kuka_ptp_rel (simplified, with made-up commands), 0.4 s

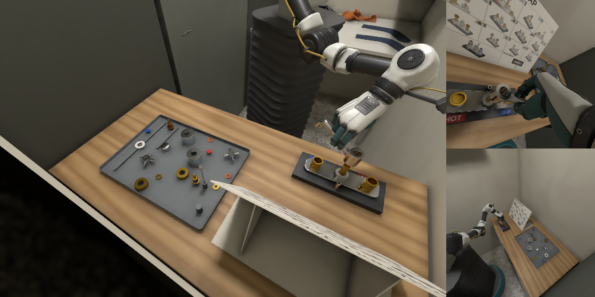R joints 46 -2 56 -40 -104 80, 562 -321 153, -10 0 -100, 1 -100 0, 12, tips 14 33 124, 23 60 125, 7 60 125, -10 43 56, -22 42 51. Torso joints 448. Base. Camera 747 -781 589, -58 28 -76, 47 88 -4

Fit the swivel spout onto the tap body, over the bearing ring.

PTP_REL {A1 -1.94, A2 -0.36, A3 1.73, A4 -0.42, A5 1.68, A6 0.50}
GRIP(0.0)
SET_thumb({thumb_x 1.1, thumb_y 0.2, thumb_z -0.2})
